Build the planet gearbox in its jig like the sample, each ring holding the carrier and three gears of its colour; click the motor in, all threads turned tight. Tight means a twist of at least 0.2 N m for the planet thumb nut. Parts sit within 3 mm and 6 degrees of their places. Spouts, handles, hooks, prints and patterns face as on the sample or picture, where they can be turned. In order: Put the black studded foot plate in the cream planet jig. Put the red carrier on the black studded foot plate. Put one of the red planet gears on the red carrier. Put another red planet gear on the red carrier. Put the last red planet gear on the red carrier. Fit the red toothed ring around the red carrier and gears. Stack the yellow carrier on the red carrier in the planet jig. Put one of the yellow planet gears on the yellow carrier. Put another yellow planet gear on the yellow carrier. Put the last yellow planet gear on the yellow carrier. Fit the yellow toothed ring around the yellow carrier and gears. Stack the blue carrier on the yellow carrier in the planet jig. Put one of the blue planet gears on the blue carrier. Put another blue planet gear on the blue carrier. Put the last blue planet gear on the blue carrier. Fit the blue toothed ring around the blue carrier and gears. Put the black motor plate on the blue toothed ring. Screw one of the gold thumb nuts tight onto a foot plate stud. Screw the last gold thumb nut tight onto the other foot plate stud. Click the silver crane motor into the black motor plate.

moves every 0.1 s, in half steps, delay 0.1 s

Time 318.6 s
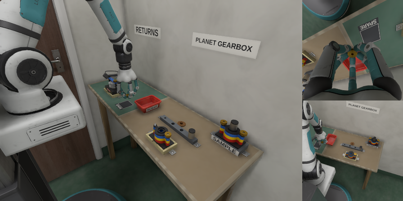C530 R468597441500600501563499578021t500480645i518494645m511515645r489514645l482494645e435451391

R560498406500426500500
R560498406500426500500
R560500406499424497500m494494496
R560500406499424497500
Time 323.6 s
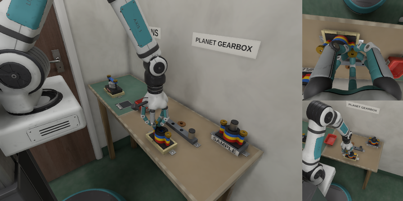C530 R501602389500600500533500595021t500481645i518494645m511514645r490514645l482494645e452453372

R499498497500606500500
R499498497500606500500
R499498497500606500500
R499498497500606500500
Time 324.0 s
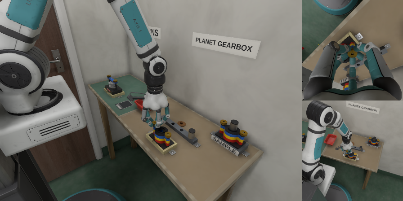C530 R502603389500600500590500544021t500481645i518494645m510514645r489514645l482494645e452452372

R499498497500606500500
R498498499500606500500
R498498499500606500500
R498498499500604500500
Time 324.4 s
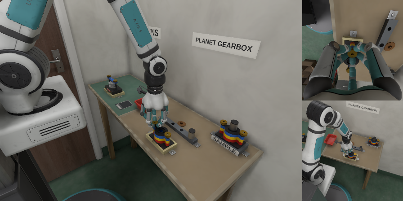C530 R501603389500600500597500477021t500481645i517494645m510514645r489514645l482494645e452452372

R501498498501604498500
R501498498501606498500
R498498499500606500500
R498498499500606500500
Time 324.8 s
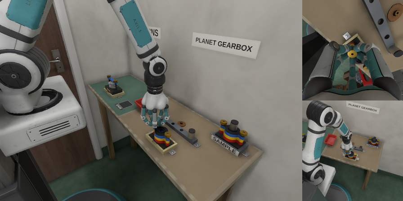C530 R501603389500600500545500411021t500481645i517494645m510514645r489514645l482494645e452452372

R500498500500606500500
R500498500500606500500
R499498497500606500500
R499498497501606498500
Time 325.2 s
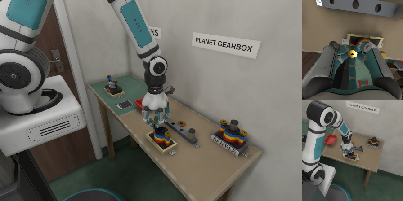C530 R501603389500600500479500402021t500481645i517494645m510514645r489514645l482494645e453453372

R500498500501606498500
R500498500500598500500t500505498i490504495m495494496r506492495l509502496
R501494498500562500500t500502499i497501498m498498498r502497498l503501498
R501492498500516500500t500499500i501500500m500501500r499500500l499500500
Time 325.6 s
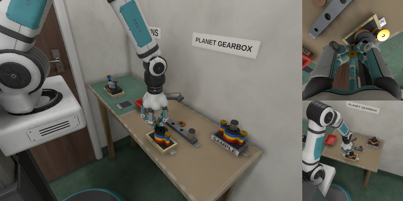C530 R501602389500600500417500444021t500480645i517494645m510514645r489514645l482494645e452452372

R499492497500460500500r499500500
R499496497500416500500t500499500m500501500r499500500l499500500
R498498499500396500500i500500499r500501500
R498498499500392500500
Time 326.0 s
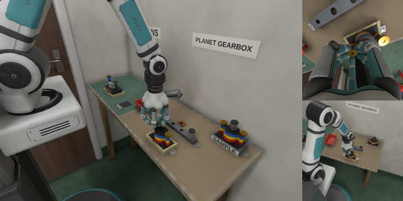C530 R502602389500600500438500421025t500479645i519494646m511517646r487516646l480493646e452452371

R499498497500392500500t500501500m501499499r502500499
R499498497500392500500
R499500497502392501500
R501500498502392501500m500499500
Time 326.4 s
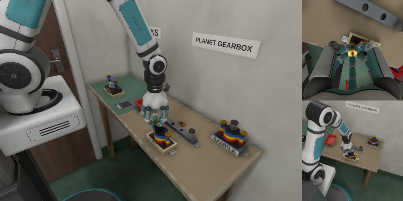C530 R501601389500600500513500401025t500480645i519494645m512516645r488516646l480493646e451452371

R501500498500392500500
R498498499500392500500
R498498499500392500500t500500499r501499499
R499498497502392501500
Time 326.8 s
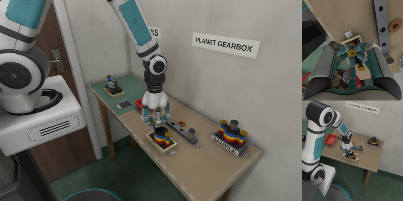C530 R501602389500600500580500440025t500479646i519494645m512516645r488516646l480493646e452452371

R499498497502392501500
R499498497500392500500
R498500499500392500500r501499499
R498500499500392500500r501500500
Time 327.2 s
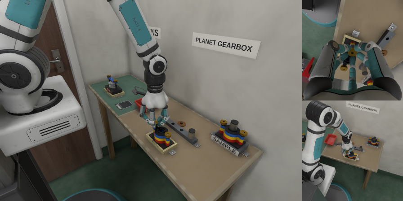C530 R501601389500600500599500516024t500479645i519494645m512516645r488516645l480493646e451452371

R501498498500392500500
R499498497500392500500
R499498497500392500500t500501500r500499500
R499498497500392500500i499499500r499500500
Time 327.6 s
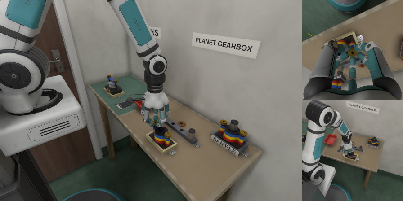C530 R501601389500600500558500581025t500479645i520494645m512516645r489516645l480494646e452452371

R499498497502392501500
R498500499502392501500
R501500498500392500500
R501498498500392500500m499500500
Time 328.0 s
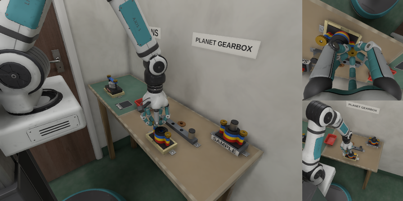C530 R501601389500600500492500600025t500479645i519493645m512516645r488516645l480494646e452452371

R499498497500392500500
R499498497501392498500i500501500
R498498499500392500500
R500498500500392500500m500498499
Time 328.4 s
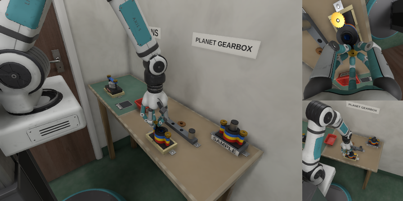C530 R501601389500600500417500556025t500480645i520493645m511517646r487516645l480494646e452452371

R501500498502392501500
R499500497502398501500t500498502i502499501m502500501r500502502l500500501
R499500497500436500500t500501502m502501501r502499502l502501501
R499502497500476500500t500499501i501500501r500501501l499500501
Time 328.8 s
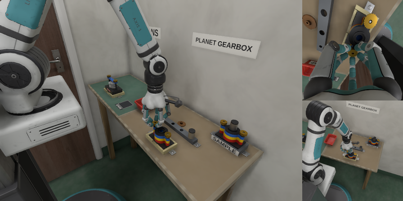C530 R501602389500600500401500485027t500479646i521493646m512517646r487517646l480493646e452452371

Rt500504498i493502497m496494497r504495497l506502497
Rt500508496i487504494m492489494r507490493l512504494
Rt500509496i486504494m491488494r508489494l513504494
Rt500506498i491503497m494492496r505492496l509503496
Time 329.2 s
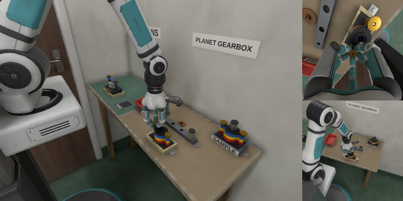C530 R501602389499600500402499481021t500481645i518494645m511515645r489515646l482494646e452452371

R500498500
Rt500505497
Ri491503495
Rt500507496i490504494m493491494r507491494l511503494
R501498498501510498500t500505497i491503495m494492495r506492495l509503495
R501498498501548498500t500506497l510503495
